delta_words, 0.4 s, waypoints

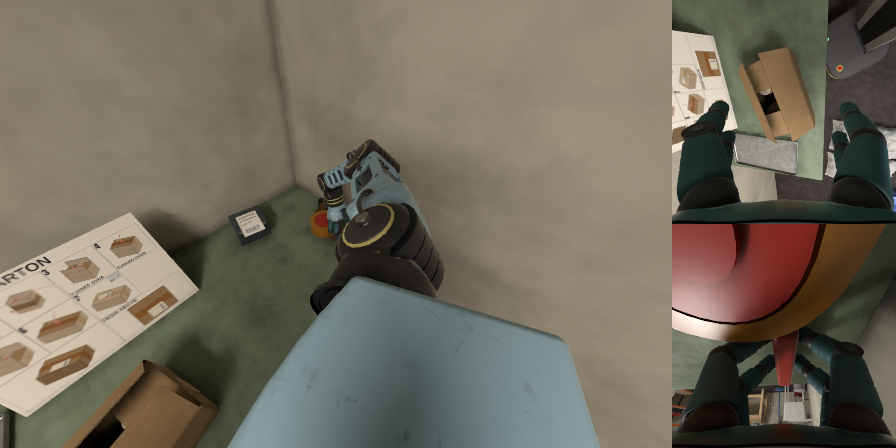R 34 669 561, 25 91 -33, 79 0 61, 15, tips 19 -15 130, 19 17 131, -19 17 131, -19 -15 131. L -333 357 -85, -7 95 30, 64 27 -72, 112, tips 19 66 131, 19 -66 131, -19 -66 131, -19 66 131. Base. Head -71 47. Camera 703, 0 73 68, 100 0 0

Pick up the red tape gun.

R left 4 up 88 away 2 tipaway 1 ccw 5 close 15t500526485i500460474m500460473r500539471 L right 0 tipaway 0t500500500i500500500m500500500r500500500 B500500500 E501500
